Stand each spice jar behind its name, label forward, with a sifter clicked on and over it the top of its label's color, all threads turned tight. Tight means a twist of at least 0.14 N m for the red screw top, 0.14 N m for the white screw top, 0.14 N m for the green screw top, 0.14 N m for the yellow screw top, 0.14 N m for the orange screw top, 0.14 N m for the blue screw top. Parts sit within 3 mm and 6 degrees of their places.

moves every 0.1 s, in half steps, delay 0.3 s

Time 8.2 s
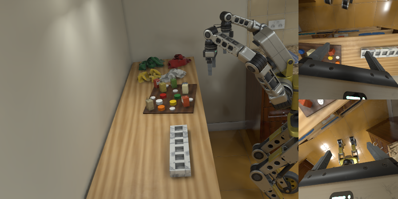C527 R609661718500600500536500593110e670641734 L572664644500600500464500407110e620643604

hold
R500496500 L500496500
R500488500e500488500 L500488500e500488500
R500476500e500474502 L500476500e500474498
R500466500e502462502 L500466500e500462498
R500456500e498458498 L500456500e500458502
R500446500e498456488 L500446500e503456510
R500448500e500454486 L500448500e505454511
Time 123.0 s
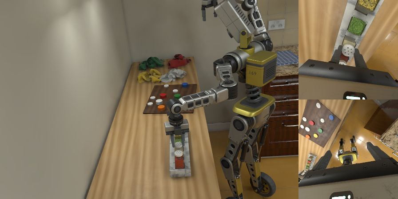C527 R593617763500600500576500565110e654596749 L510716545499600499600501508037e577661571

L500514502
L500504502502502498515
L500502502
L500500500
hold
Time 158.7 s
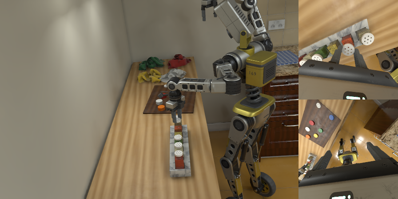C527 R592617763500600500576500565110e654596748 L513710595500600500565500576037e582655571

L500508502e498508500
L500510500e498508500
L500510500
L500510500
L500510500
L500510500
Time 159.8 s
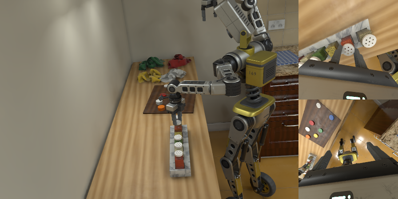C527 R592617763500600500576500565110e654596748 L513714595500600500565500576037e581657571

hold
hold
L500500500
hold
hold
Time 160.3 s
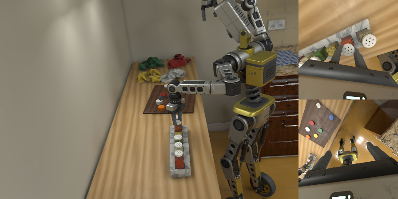C527 R592617763500600500576500565110e654596748 L513714595500600500565500576037e581656571

L500494500
L500488500
L502484500
L500486500
L500492500
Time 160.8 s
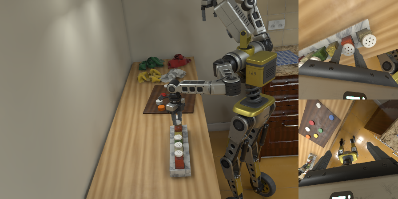C527 R592617763500600500576500565110e654596748 L513713595500600500566500576037e581656571

hold
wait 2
L500504500
L500508498
L500510498
L500510498
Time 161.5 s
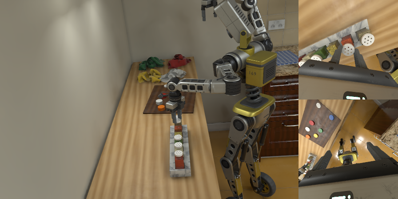C527 R592617763500600500576500565110e654596748 L513711595500600500565500576037e581655571

L500510500
L500510500
L500510500
L500510502
L500510502
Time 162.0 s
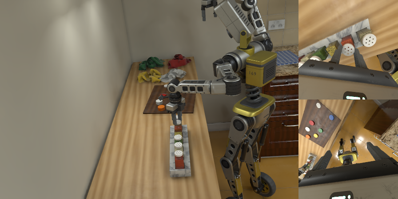C527 R592617763500600500576500565110e654596748 L513713595500600500565500576037e581656571

L500510500
L500512500
L500500500
hold
hold
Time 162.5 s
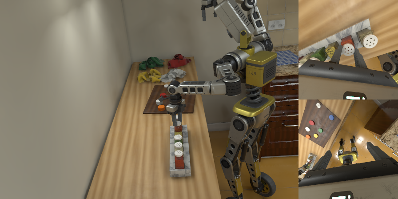C527 R592617763500600500576500565110e654596748 L513715595499600500565500576037e581656571

hold
hold
hold
L500506500
L500512500
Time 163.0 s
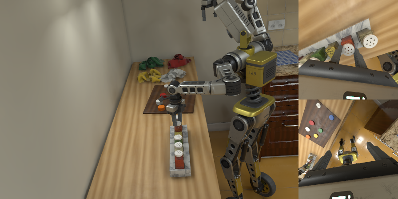C527 R592617763500600500576500565110e654596748 L513715595500600500565500576037e581656571

L500516500
L500522500
L500524500
L500526500
hold
hold
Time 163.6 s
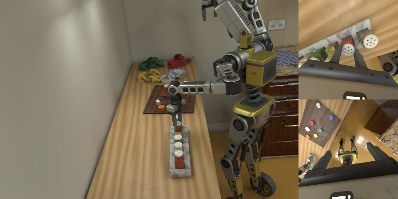C527 R593617763500600500576500565110e654596748 L513715595499600500565501576037e581656571

L500530500
L500532502
hold
hold
hold
L500512500
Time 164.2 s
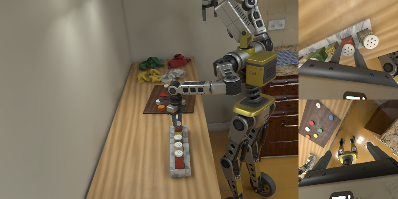C527 R593617763500600500576500565110e654596748 L513716595499600500565501576038e581656571

L500500500501500496513
L500498500500500498500
hold
L502498500
L500498500
L500494500
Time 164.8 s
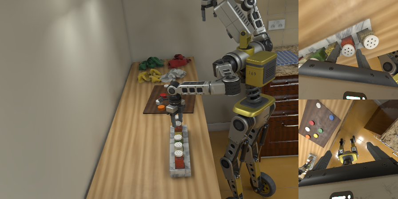C527 R592617763500600500576500565110e654596748 L513716595500600500565500576050e581655571

L500488500
L500484500
L500484500
L500490500
hold
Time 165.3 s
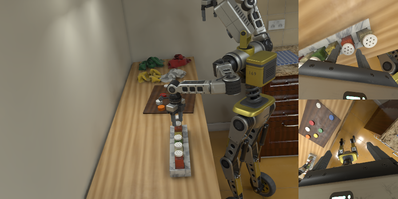C527 R592617763500600500576500565110e654596748 L513714595500600500565500576050e581655571

hold
L500502500500500500469
hold
hold
hold
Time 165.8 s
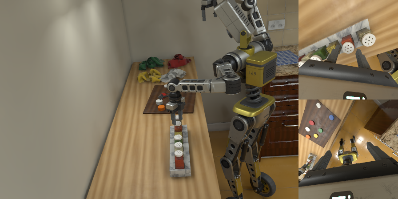C527 R592617763500600500576500565110e654596748 L513712595500600500565500576048e581654571

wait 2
L500506500e498508500
L500514500e502512498
L500516500
L500516500
L500522500
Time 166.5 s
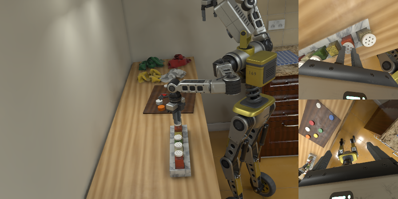C527 R592617763500600500576500565110e654596748 L513713595500600500565500576019e581655571

L500528500
L500534500
L500538500
L500538500
L500534500
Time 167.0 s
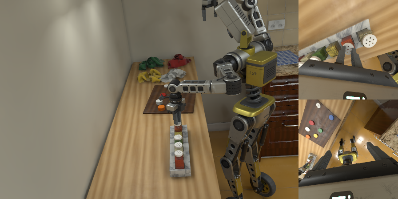C527 R593617763500600500576500565110e654596748 L513714595499600499565501576019e581656571

L500518500
L500502500
L500498500
hold
hold
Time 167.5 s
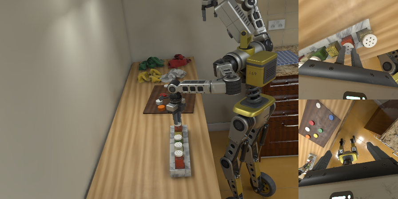C527 R592617763500600500576500565110e654597748 L513714595500600500565500576019e581655571

hold
hold
hold
L499480510500500500537
L495464525e484496502
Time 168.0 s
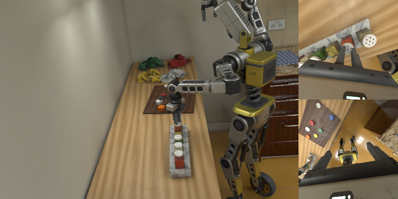C527 R592617763500600500576500565110e654597748 L513714595500600500565500576019e581655571

L488470555500498500500e469498502
L481484580500496500500e449498505
L476494606500494500500e426496512
L473502624500494500500e406498522
L474506632500494500500e393510532
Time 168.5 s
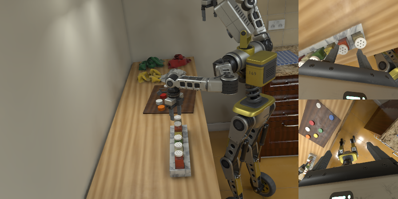C527 R592617763500600500576500565110e654596748 L512708603500600500565500576056e578654571

L472510631500492500500
L472516631502492500500
L472524629502492500500
L472526629502494500500
L472526629500494500500
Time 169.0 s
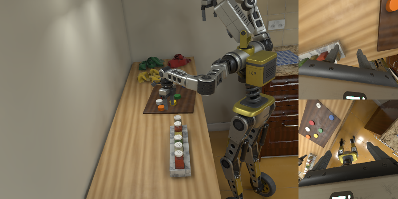C527 R592617763500600500576500565110e654596748 L504709637500600499560501580056e552655579

L472526629500494500500
L472526629502494500500
L474526630502494502500
L472526629500494502500
L472526629500494502500e461524626
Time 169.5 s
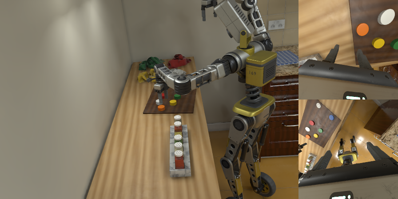C527 R592617763500600500576500565110e654596748 L497716672501600499555500584056e524662602

L472526629502494500500e472514629
L470526629502494500500
L470526629502492502500
L473524624500494502500
L475522612500496502500
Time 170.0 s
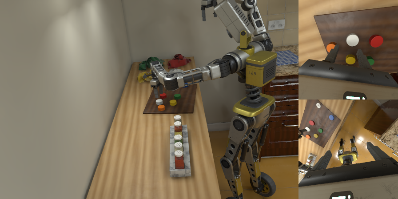C527 R592617763500600500576500565110e654596748 L490723708501600500549500587056e512670636

L477520592502496502500
L480516570502496502500
L487508537
L492502511
hold
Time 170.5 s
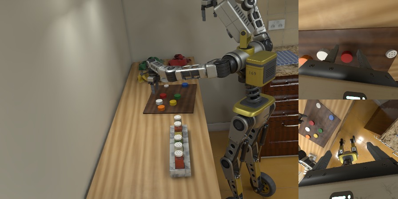C527 R592617763500600500576500565110e654596748 L484730737501600499545500590056e516672671

hold
hold
hold
B500500495
B500500482
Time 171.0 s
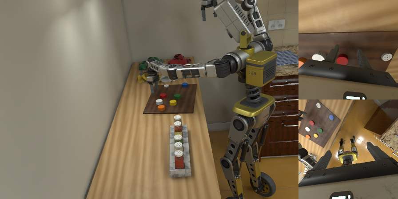C527 R592617763500600500576500565110e654596748 L483730740500600500544500590056e519672678

L502500502 B500500464
R504500503 B500500449
L503500505 B500500442
B500500442
B500500450
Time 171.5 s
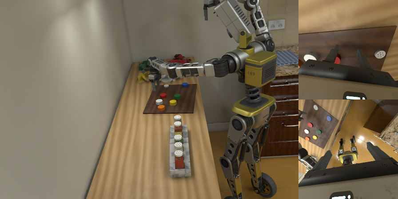C527 R599617766500600500581500559110e658596747 L488730751500600500551500586056e520672684

B500500464
L498500498 B500500483
hold
R496500499 L497500495
L498500498
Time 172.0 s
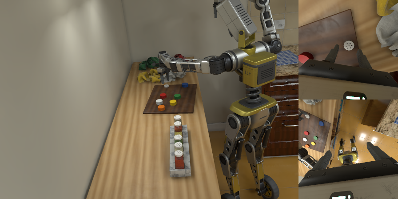C527 R617617771500600500590500543110e672596742 L505730777500600500565500576056e525672707

R500500500
hold
hold
hold
L502512500
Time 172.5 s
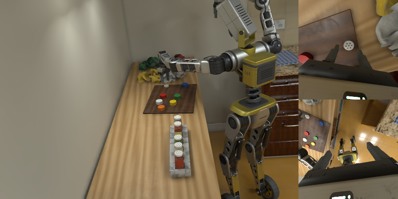C527 R616617771500600500590500543110e672596741 L505730776500600500565500576056e524672707

L502526502
L502534502
L500534500
L500528500
L500518500
L502512500
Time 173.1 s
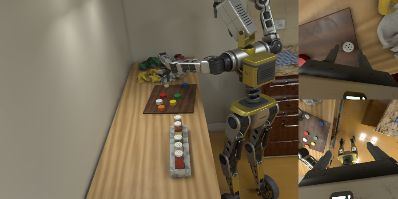C527 R616617771500600500590500543110e672596741 L505735777500600500565500576056e525674708

hold
L500502500
L500500500500500500460
L500500500500500500460
L500500500500500500460
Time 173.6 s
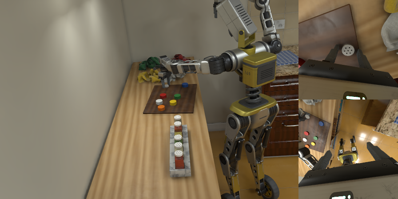C527 R616617771500600500590500543110e672596741 L505740777500600500565500576056e526676708

L500500500500500500490
L500500500500500500490
L500500500500500500490
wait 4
L499478494
L496456481
L494454457500502500500
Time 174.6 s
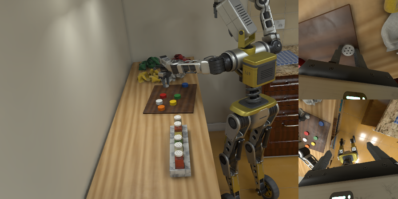C527 R616617771500600500590500543110e672596741 L505740777500600500565500576037e526676708

L494466428500504500500
L491474400500506500500
L488480379500508498500
L487482371500508498500
L488480369498506498500
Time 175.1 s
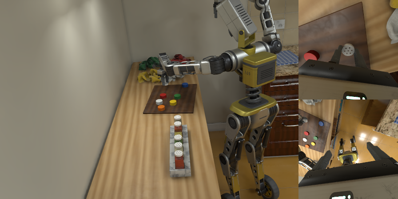C527 R616617771500600500590500543110e672596741 L504730765499600500567500574037e517673696

L489480369498506498500
L488482369498508500500
L488482367498508500500
L488480367498508498500
L488480369500508498500
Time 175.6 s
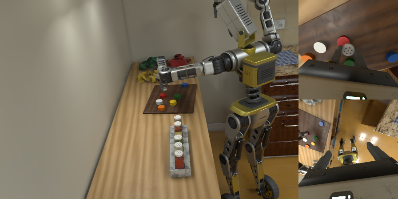C527 R616617771500600500590500543110e672596741 L500725730500600501572500570037e506670661

L486480369500508498500
L486480369498506500500
L487480371498506500500e562464399
L487480371498508500500e571470405
L487480371500508500500e578476414
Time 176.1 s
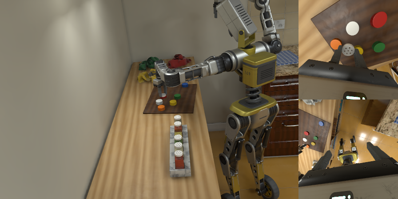C527 R616617771500600500590500543110e672596741 L497719694500600501576500564037e513661627

L488482369500506500500
L488480369498506500500
L486480369498508500500
L487480371500508500500e572492459
L488482379500506500500e565498466
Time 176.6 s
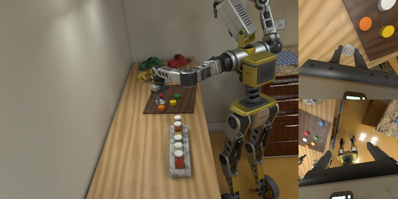C527 R616617771500600500590500544110e673596741 L494714659500600501580500560037e533652602

L489484389498506500500e550502476
L490486408498506500500
L491488430
L495494461498502500500
L500498488
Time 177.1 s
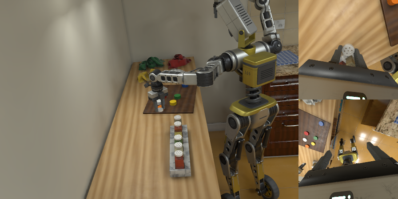C527 R616616771500600500590500544110e672596741 L490709626500600500584500554037e552650591

hold
hold
B500500501
B500500510
B500500526
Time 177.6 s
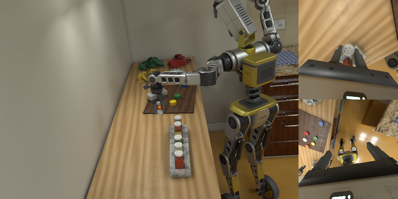C527 R616617771500600500590500543110e673596741 L490708619500600500585500553037e555650589

L500500498 B500500543
R498500498 L501502496502500500500 B500500556
L501502496 B500500563
R498500500 L500500498 B500500563
B500500556
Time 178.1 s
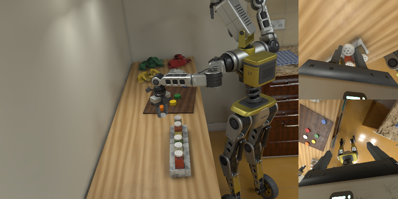C527 R607617769500600500586500552110e667596744 L495708606500600500579500561037e561649584

B500500543
B500500527
R502500502 L500500502
L497500504
R502500502
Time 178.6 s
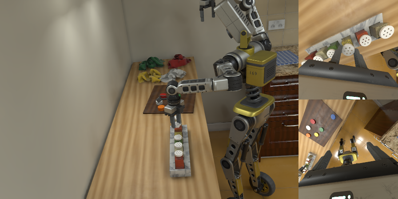C527 R588617761500600500573500568110e651596749 L512708578500600500565500576037e582650570

hold
hold
hold
L500504502
L500508502
L500510502
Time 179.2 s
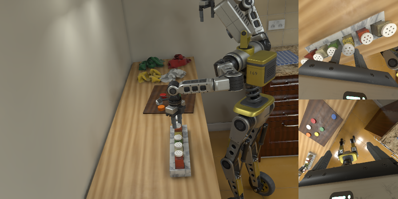C527 R587617761500600500573500568110e650596749 L512708578500600500565500576037e584650569

L500510502
L500510500
L500510500
L500512500
L500512500
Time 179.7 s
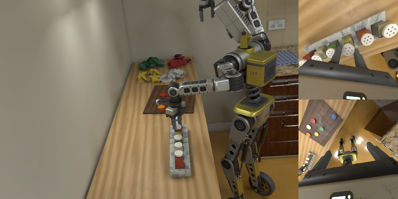C527 R587617761500600500573500568110e650596749 L512710578500600500565500576037e583650569

L500510500
L500510500
L500510500
L500510500
L500510500
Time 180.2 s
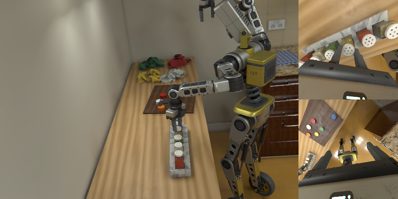C527 R587617761500600500573500568110e650596749 L512713578500600500565500576037e583651569

L500512500
L500512500
L500500500
hold
hold
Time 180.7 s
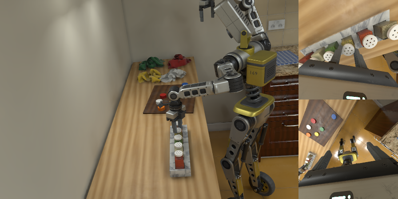C527 R588617761500600500573500568110e650596749 L512715578499600500565500576037e583651569

hold
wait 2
L500506500
L500512500
L500516500
L500522500
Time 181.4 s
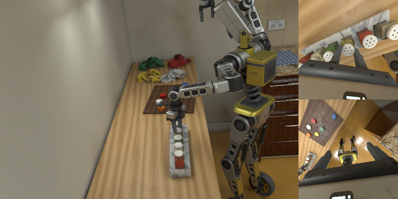C527 R587617761500600500573500568110e650596749 L512715578500600500565500576037e583651569

L500524500
L500524500
L500526500
hold
hold
L500514500
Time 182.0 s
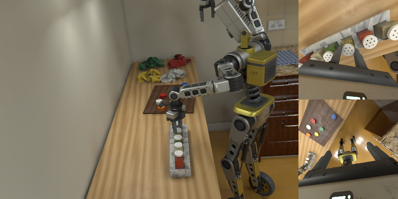C527 R588617761500600500573500568110e650596749 L512716578499600500565501576037e583651569

L500504500500500498515
L500502500
hold
hold
L500494500
L497478504
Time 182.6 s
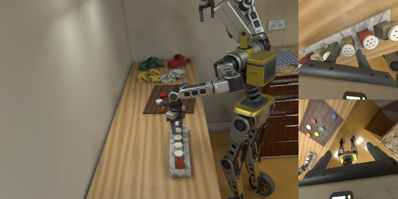C527 R587617760500600500573500568110e650596749 L512716578500600500565500576052e583651569

L499460510500498500513
L496458530500496500500e494494501
L491470551500492500500
L483486578500488500500
L480498602500484498500
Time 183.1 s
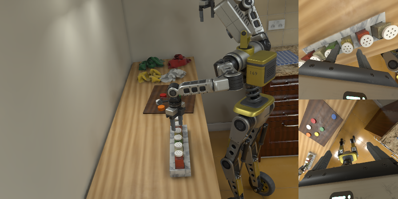C527 R587616761500600500573500568110e650596749 L512710580499600500564500577065e583649569

L478502616500482500500e434500511
L475502622500480500500e425508514
L475502624502480500500e416510521
L477504624502480500500e409514530
L477512622500480500500e404524537
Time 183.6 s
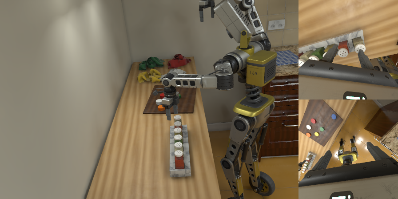C527 R587617761500600500573500568110e650596749 L507707605500600499553501585065e572648571

L478522620500480500500
L476532618502480500500
L478538618500480500500
L478540618500480500500
L478540616502480500500
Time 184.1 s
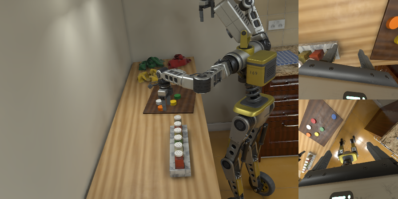C527 R587616761500600500573500568110e650596749 L500711639500600500537500593065e547653580

L478538614502482502500
L481536610500482502500
L483534595500484500500
L486532577502488500500
L489528553502492502500
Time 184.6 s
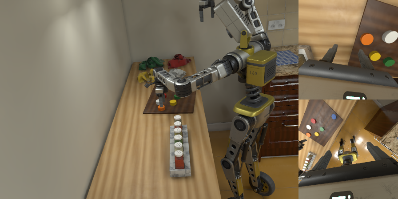C527 R587616761500600500573500568110e650596749 L495721670500600500519500598065e525665601

L494524531
L498514514500498500500
L499504504
L500500500
hold
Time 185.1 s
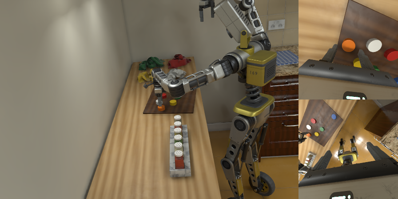C527 R587616761500600500573500568110e650596749 L492729686500600500511500599065e517673618

L500502500
L500514498
L500526498
L500534498
L500534500
L500528500
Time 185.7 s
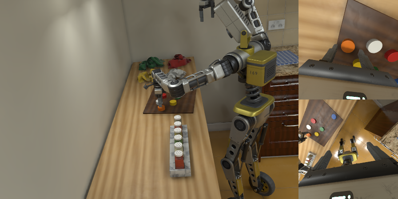C527 R587617761500600500573500568110e650596749 L492731686500600500510500599065e517674619

L500520500
L500512500
hold
hold
L500500500500500500460
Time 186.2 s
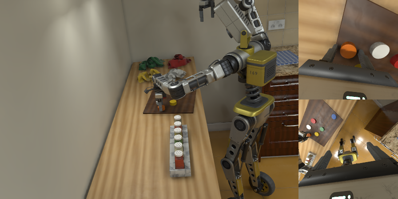C527 R587617761500600500573500568110e650596749 L492739686500600500510500599065e517676619

L500500500500500500460
L500500500500500500460
L500500500500500500490
L500500500500500500490
L500500500500500500490
